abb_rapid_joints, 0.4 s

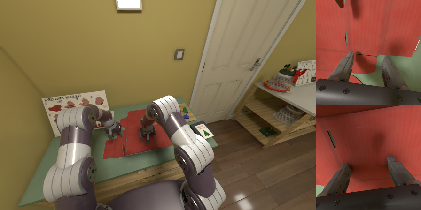R joints -20 33 21 98 -8 20 26, 464 -53 17, 15 0 -99, -3 100 0, 79. L joints -1 42 11 89 9 36 -14, 522 164 37, 6 -9 -99, 14 99 -8, 60. Torso joints 577. Base. Camera 22 -19 721, 73 -18 -66, -23 -97 0
T_ROB_R: MoveAbsJ [-20.1,32.7,21.3,97.5,-8.1,20.4,25.8], vmax, fine, tool0;
T_ROB_R: g_MoveTo 79.4;
T_ROB_L: MoveAbsJ [-0.6,41.8,10.5,88.8,8.7,35.8,-14.3], vmax, fine, tool0;
T_ROB_L: g_MoveTo 60.0;
Set_torso [577.0];
Set_base [0.0,0.0,0.0];

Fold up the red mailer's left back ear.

T_ROB_R: MoveAbsJ [-20.4,34.1,22.1,96.9,-10.6,19.7,27.8], vmax, fine, tool0;
T_ROB_R: g_MoveTo 80.0;
T_ROB_L: MoveAbsJ [-0.9,46.6,9.9,84.1,8.3,34.6,-5.5], vmax, fine, tool0;
Set_torso [576.0];
Set_base [0.0,-0.1,0.0];
